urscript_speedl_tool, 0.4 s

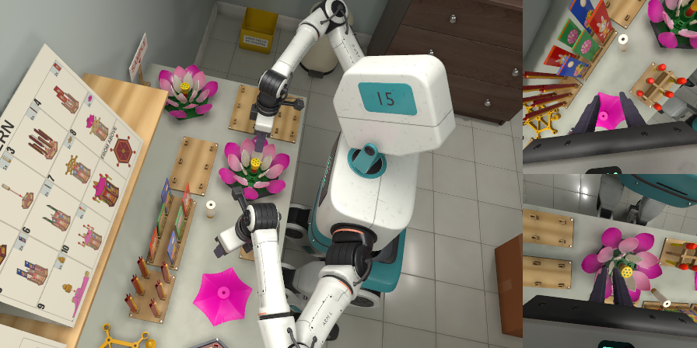R 136 1151 739, -2 99 -11, -17 -11 -98, 14. L 47 1118 392, -24 97 7, 81 16 57, 46. Base. Camera 1265, 11 87 48, 99 -12 0

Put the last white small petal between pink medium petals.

speedl(in_tool([0.010, -0.156, -0.097, 0.04, 0.10, -0.87]), a=5) # right
rq_move(215) # right
speedl(in_tool([0.000, 0.000, 0.000, 0.00, 0.00, 0.00]), a=5) # left
rq_move(163) # left
set_base([0.000, 0.000, 0.000])
